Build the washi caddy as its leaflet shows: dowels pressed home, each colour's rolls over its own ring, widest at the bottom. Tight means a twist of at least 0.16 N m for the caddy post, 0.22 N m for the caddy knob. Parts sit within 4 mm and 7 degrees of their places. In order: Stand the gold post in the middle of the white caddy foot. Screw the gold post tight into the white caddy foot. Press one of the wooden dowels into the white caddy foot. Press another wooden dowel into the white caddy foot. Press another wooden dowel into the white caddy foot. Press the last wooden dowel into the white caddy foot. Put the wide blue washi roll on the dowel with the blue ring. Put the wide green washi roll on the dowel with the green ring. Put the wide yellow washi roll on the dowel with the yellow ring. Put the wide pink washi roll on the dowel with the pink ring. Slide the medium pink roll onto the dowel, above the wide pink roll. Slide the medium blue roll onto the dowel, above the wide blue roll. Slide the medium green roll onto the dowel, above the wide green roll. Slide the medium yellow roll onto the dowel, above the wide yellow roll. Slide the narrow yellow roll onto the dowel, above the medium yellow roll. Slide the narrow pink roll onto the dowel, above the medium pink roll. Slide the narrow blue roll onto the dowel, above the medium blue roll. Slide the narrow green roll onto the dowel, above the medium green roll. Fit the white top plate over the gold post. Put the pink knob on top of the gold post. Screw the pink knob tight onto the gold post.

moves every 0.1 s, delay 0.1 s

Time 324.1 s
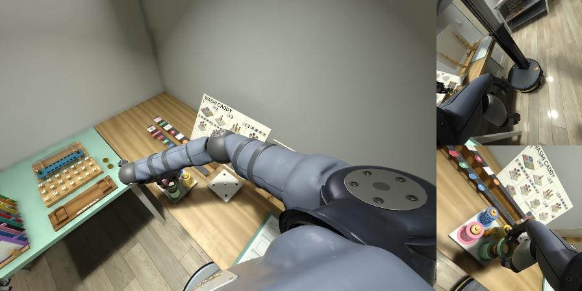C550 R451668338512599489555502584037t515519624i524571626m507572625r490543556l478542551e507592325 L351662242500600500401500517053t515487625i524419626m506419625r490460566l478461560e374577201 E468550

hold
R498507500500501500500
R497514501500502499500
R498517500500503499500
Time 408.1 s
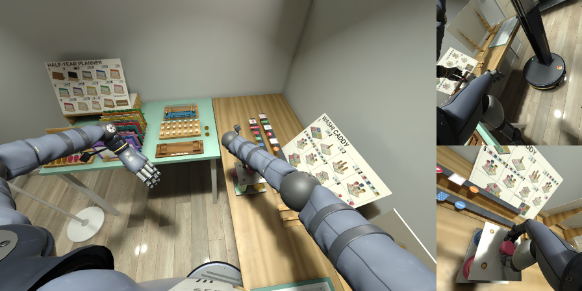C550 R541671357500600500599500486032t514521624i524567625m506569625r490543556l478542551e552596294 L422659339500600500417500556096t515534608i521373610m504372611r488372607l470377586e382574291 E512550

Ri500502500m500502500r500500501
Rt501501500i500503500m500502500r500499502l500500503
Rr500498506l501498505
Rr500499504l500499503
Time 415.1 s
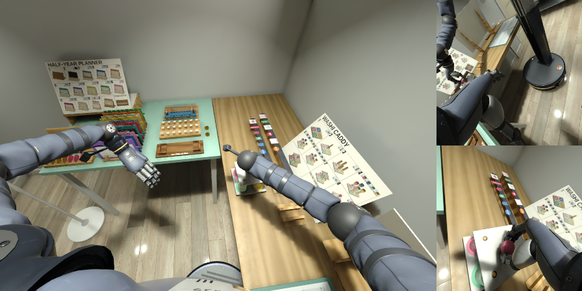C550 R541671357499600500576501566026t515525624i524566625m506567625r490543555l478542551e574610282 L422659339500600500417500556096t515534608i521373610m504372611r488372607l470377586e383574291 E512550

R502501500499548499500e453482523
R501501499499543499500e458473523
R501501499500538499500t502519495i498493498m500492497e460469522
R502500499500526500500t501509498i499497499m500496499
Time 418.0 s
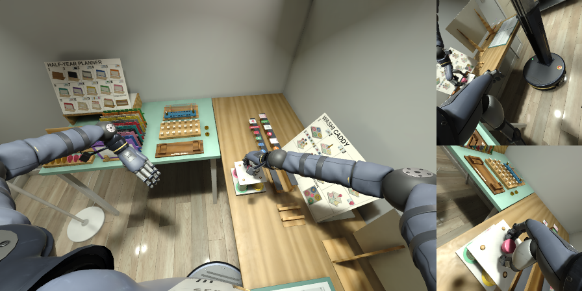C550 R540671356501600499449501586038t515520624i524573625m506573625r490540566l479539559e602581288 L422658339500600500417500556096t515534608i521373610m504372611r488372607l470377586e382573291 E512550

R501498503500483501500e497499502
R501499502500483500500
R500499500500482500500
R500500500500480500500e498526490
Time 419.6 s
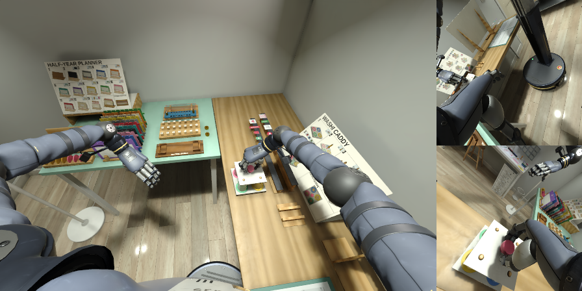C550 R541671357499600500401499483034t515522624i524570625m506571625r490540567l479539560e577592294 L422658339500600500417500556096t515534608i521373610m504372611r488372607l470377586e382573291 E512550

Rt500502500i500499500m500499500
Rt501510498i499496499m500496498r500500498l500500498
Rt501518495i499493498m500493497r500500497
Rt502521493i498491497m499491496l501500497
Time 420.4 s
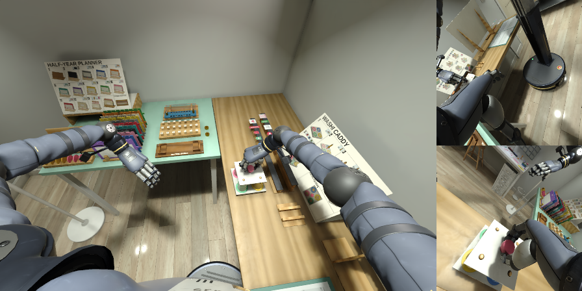C550 R541671357500600500401500483026t515526624i523567625m506567625r490540562l479540556e577592294 L422658339500600500417500556096t515534608i521373610m504372611r488372607l470377586e382573291 E512550

R500500501500517499500r500500497l500500498
R500500501500529499500
R501500501500534500500m500491497r500501498l500501498e540503481
R501500501500535501500
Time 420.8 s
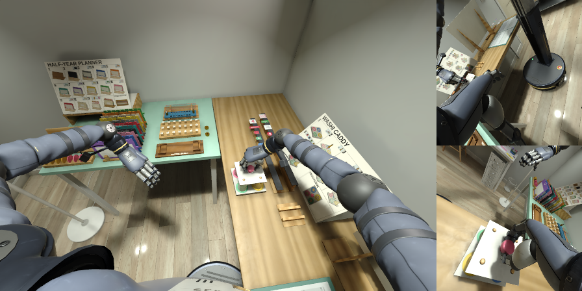C550 R541671357501600499401501513026t515526624i524567625m506567625r491540558l479540553e591594288 L422658339500600500417500556096t515534608i521373610m504372611r488372607l470377586e382573291 E512550

R500500501500535500500
R500500501500534500500r499501499l500501499
R500500501500532500500
R500500500500531500500e510503491
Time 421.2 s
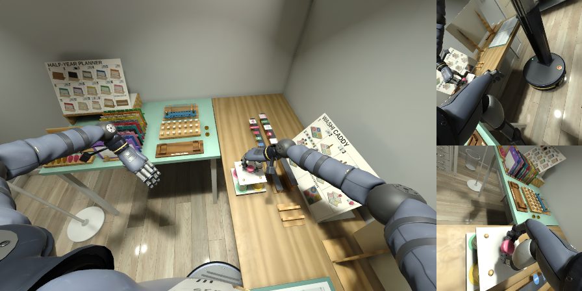C550 R541671357500600499417501555026t515525624i524567625m506567625r490541557l478541552e600593284 L422659339500600500417500556096t515534608i521373610m504372611r488372607l470377586e382574291 E512550

R500501500500530500500i499490498r500501499l500500499
R500501501500532500500
R500500501500534500500
R500500501500537500500
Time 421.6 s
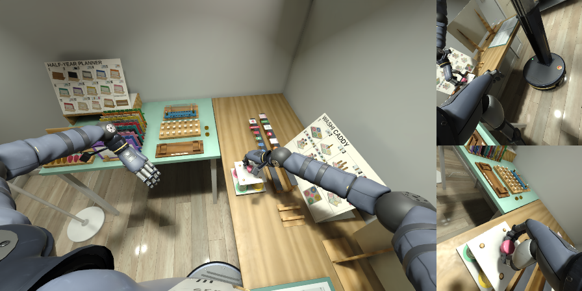C550 R540671357500600499450501587026t514525624i524566625m506567625r490542556l478542551e603596280 L422659339500600500417500556096t515534608i521373610m504372611r488372607l470377586e382574291 E512550

R500501501500542499500
R501501501500548499500
R501500501500551499500
R501500501499552499500e456515509
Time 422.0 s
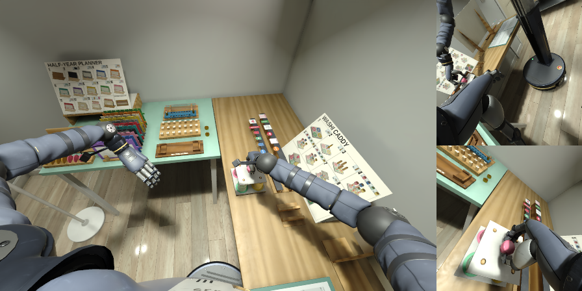C550 R540671357499600500510500600026t514525624i524566625m506567625r490542556l478542551e594607276 L422658339500600500417500556096t515534608i521373610m504372611r488372607l470377586e382574291 E512550

R501501501499552499500
R501500501499551499500t504521494r500501500
R501501500499551499500e447495519
R501501500499551499500e451480527
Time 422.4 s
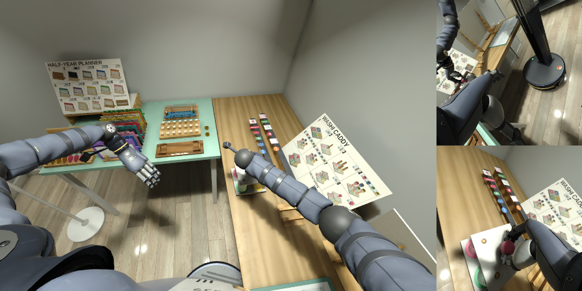C550 R541671357499600500576501565026t513525624i524565625m506567625r490542556l478542551e575612280 L422659339500600500417500556096t515534608i521373610m504372611r488372607l470377586e383574291 E512550

R501501500498546499500e457471529
R500501500498541499500e458467527
R501500500499533500500t506522494i498492497
R501500499499518500500e478483510
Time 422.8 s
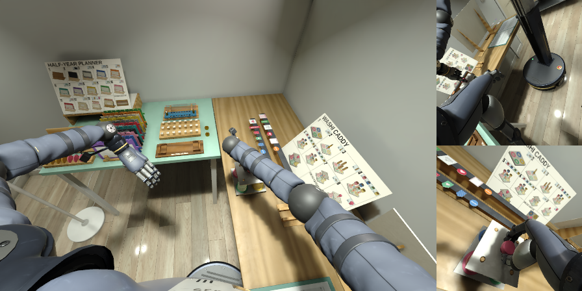C550 R541671357500600500600500495026t512525624i524565625m506567625r490543556l478542551e553599292 L422658339500600500417500556096t515534608i521373610m504372611r488372607l470377586e382574291 E512550

hold
hold
R501500500t505519495i499492498m500493497
Rt502508498i500497499m500497499
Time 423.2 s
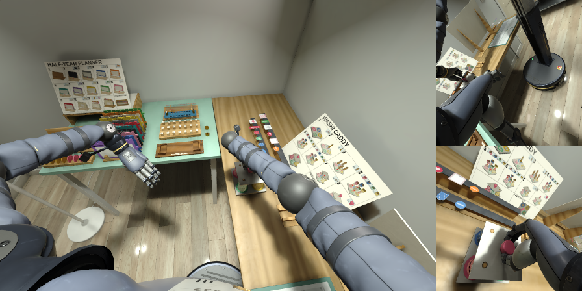C550 R541671357500600500599500485026t514525624i524566625m506567625r490543556l478542551e551597293 L422658339500600500417500556096t515534608i521373610m504372611r488372607l470377586e382573291 E512550

Rt500499500i500501500m500501500
Rt500498500i500502500m500502500
Rt500497500i500503500m500503500
Rt500497500i500504500m500504500
Rt500497500
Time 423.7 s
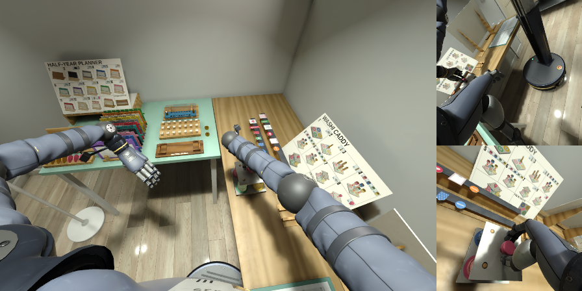C550 R541671357500600500599500485031t514522624i524568625m506569625r490543556l478542551e551597293 L422658339500600500417500556096t515534608i521373610m504372611r488372607l470377586e382574291 E512550

hold
Rt501500500i500502500m500501500r500499502l500499504
Rr500498506l500499503
R500500500500499500500r500499504l501498506e503497502
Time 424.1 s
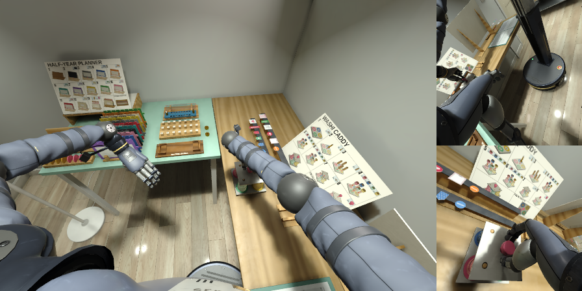C550 R541671357500600500599500485037t514520624i524572625m506572625r490542558l478541553e550597293 L422658339500600500417500556096t515534608i521373610m504372611r488372607l470377586e382574291 E512550

R500499500500488500500r500499503l500500503e521502501
R501499499500474500500r500498504l500500503
R501500497500467500500l500500502
R501500498500460501500e549504492
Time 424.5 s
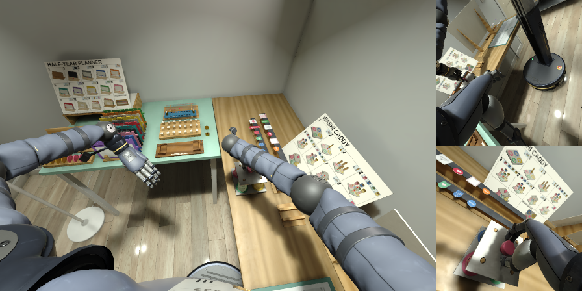C550 R541671357500600500599500511037t514520624i524572625m506572625r490540563l478540557e559599292 L422659339500600500417500556096t515534608i521373610m504372611r488372607l470377586e383573290 E512550

R500500499500451501500r500500502
R500500499500447500500r500501501l501500501
R500500500500446500500r500501501e551488491
R500500501500446501500r500501501
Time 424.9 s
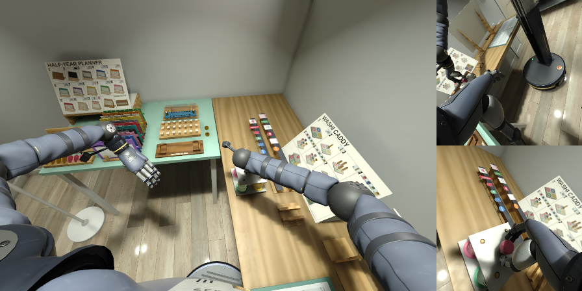C550 R541671357501600500566500575037t514520624i524572625m506572625r490540565l479540558e581599289 L422659339500600500417500556096t515534608i521373610m504372611r488372607l470377586e382574291 E512550

R500499500500446501500t501502500i500499500m500499500l500499501e542479492
R500499500500445501500t501504500m500498500
R499499500500446501500t501501500m500499500e526471501
R500499501501462501500t500505500i500496500m500495500
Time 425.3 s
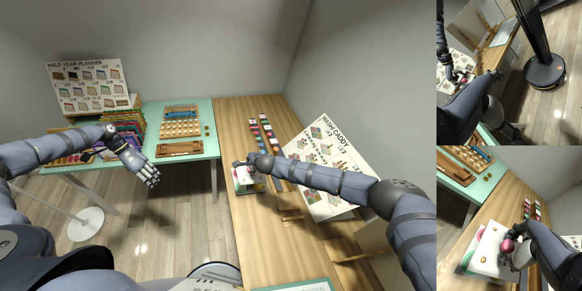C550 R541671356501600499489501599034t515523624i524572625m506571625r490540566l479539560e599591286 L422659339500600500417500556096t515534608i521373610m504372611r488372607l470377586e382574291 E512550

Ri499500500m500499500
R500499502500497501500i500501500
Rt500500499i500499500m500499500
Rt501509498i500494499m500494498r500500498l500501499
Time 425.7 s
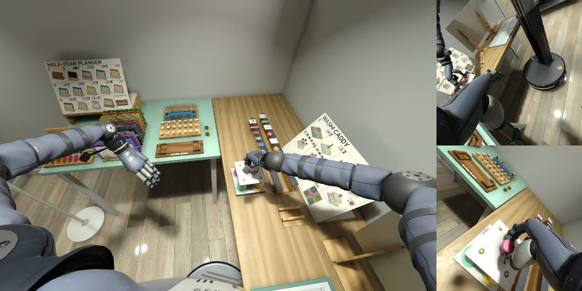C550 R541671356500600500466500594031t515525624i524572625m506571626r490540566l479539560e603584287 L422658339500600500417500556096t515534608i521373610m504372611r488372607l470377586e382573291 E512550

Rt501516496i499491498m500491497r500500497l501500497
Rt501514497
R500499500500501500500t501516496i499493499m500492498r500500497l501501497
R500499500500514500500t502517495m500491497r500500497l501501497
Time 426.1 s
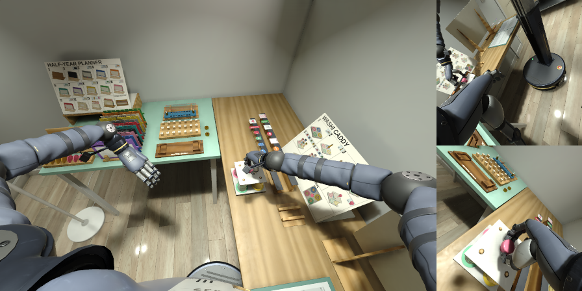C550 R541671356500600500466500594027t515527624i524568625m506569625r490540563l479539557e602584287 L422658339500600500417500556096t515534608i521373610m504372611r488372607l470377586e382573291 E512550

R500500500500532500500t502518495i499492498
R500500501500542500500t502520494i499491497m499489496r500500497l500500498e482523498
R500500501500545500500t502522493i498489497m499488496l500500498
R500500501500543499500t503525492i498488497m499487495r500500497l500500498
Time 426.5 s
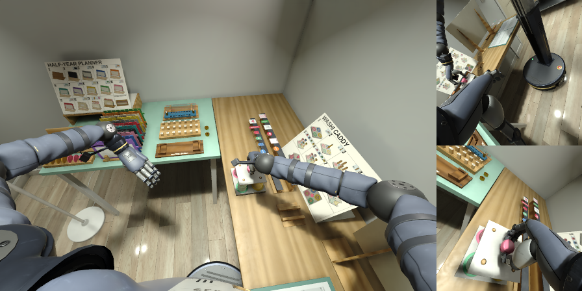C550 R541671357499600499513501599026t515527624i524568625m506568625r491540560l479540554e599592285 L422658339500600500417500556096t515534608i521373610m504372611r488372607l470377586e382574291 E512550

R501499501500539499500l500501498e470512507
R501499500500536499500r499501498
R501500500500535499500t503526491m500488496l500501499
R501500500500535499500l500501499
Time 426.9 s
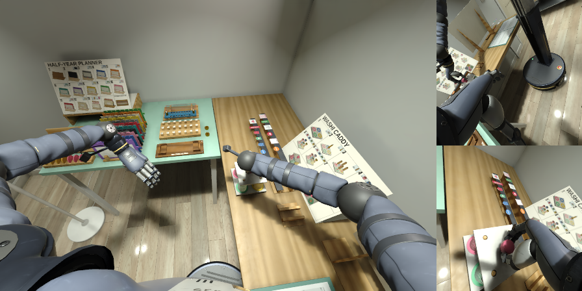C550 R541671357499600500570501571026t514527624i524567625m506567625r490541557l479541552e583599288 L422659339500600500417500556096t515534608i521373610m504372611r488372607l470377586e383574291 E512550

R502499500500534499500r500501499e466504508
R502499500500534499500
R502500500500534499500e464497508
R502500500500535500500r500502499e463490511
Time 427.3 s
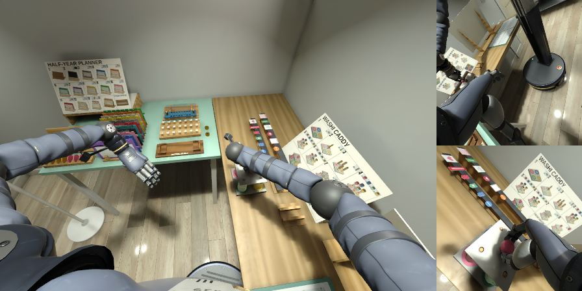C550 R541671357500600500594500533026t514527624i524567625m506567625r490542557l478542551e572600290 L422659339500600500417500556096t515534608i521373610m504372611r488372607l470377586e383573291 E512550

R502500499500534500500e462484512
R502500499500524499500
hold
R502499499500502500500t506526491
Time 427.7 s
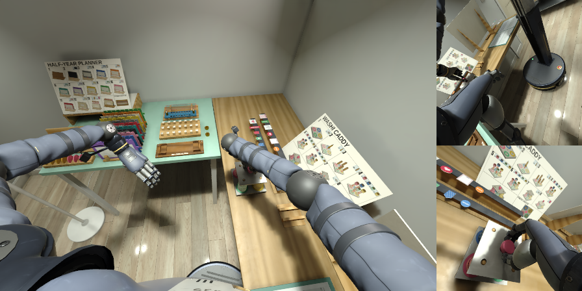C550 R541671356500600500600500492026t512527624i524567625m506568625r490543556l478542551e556596294 L422659339500600500417500556096t515534608i521373610m504372611r488372607l470377586e383574290 E512550

hold
R501499499
hold
Rt507526491
